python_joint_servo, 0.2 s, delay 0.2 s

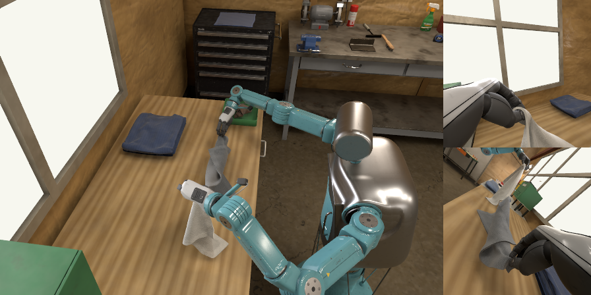R joints 99 37 -75 7 131 -92 -94, 640 -411 929, 14 27 -95, 41 86 30, 0, tips 16 42 123, 21 55 125, 4 57 125. L joints 100 52 -42 82 91 -66 33, 634 260 1227, 25 -68 -69, -93 3 -36, 0, tips 17 -40 124, 22 -55 125, 6 -56 124. Torso joints 210. Base. Camera 447 947 1979, 11 -76 -64, -99 -15 1
right.servo_j([1.720, 0.638, -1.309, 0.126, 2.294, -1.608, -1.640])
right.gripper.move(0.000)
right.move_thumb(0.016, 0.042, 0.123)
right.move_index(0.021, 0.055, 0.125)
right.move_middle(0.004, 0.057, 0.125)
left.servo_j([1.753, 0.902, -0.738, 1.424, 1.593, -1.150, 0.573])
left.gripper.move(0.000)
left.move_thumb(0.017, -0.040, 0.124)
left.move_index(0.022, -0.055, 0.125)
left.move_middle(0.006, -0.056, 0.124)
torso.move(0.210)
base.move(0.000, 0.000, 0.000)

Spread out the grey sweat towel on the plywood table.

right.servo_j([1.721, 0.637, -1.309, 0.122, 2.294, -1.609, -1.641])
right.move_thumb(0.021, 0.077, 0.103)
right.move_index(0.019, 0.031, 0.113)
right.move_middle(0.005, 0.044, 0.119)
left.servo_j([1.767, 0.902, -0.729, 1.388, 1.608, -1.172, 0.541])
left.move_thumb(0.021, -0.077, 0.103)
left.move_index(0.019, -0.030, 0.112)
left.move_middle(0.005, -0.044, 0.118)
